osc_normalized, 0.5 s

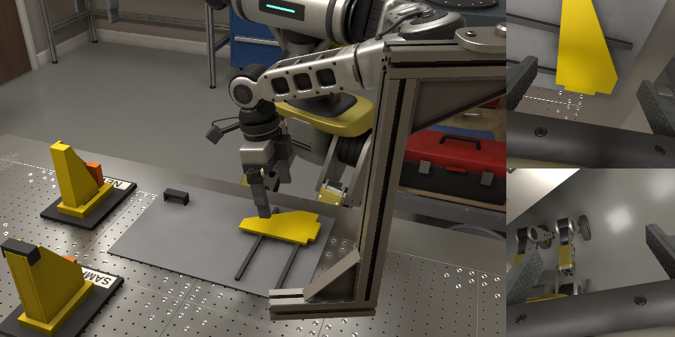R 345 -313 1119, 0 0 -100, 0 -100 0, 110. L 351 185 880, -7 20 -98, -94 -34 0, 106. Base. Camera 959 661 1422, -64 -55 -53, -66 75 0

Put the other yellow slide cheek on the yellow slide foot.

[0.000, 0.000, 0.000, 0.000, 0.000, 0.000, -1.00, -0.082, 0.185, -0.133, 0.159, 0.056, -0.001, -0.93, 0.000, 0.000, 0.000]
